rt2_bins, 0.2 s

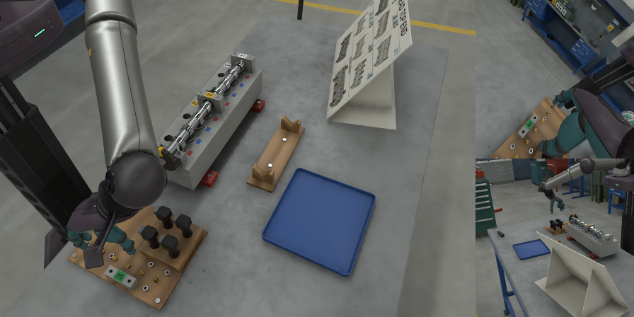R 507 -195 993, 0 -1 -100, -97 -25 0, 77, tips 15 1 124, 24 93 125, 6 93 125, -10 40 66, -21 39 59. Base. Camera 878 -331 1568, -33 56 -76, 89 45 -5

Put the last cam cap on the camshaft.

0 129 124 120 129 127 101 50 128 128 128 128 128 128 128 128 128 128 128 128 128 128 128 128 128 128
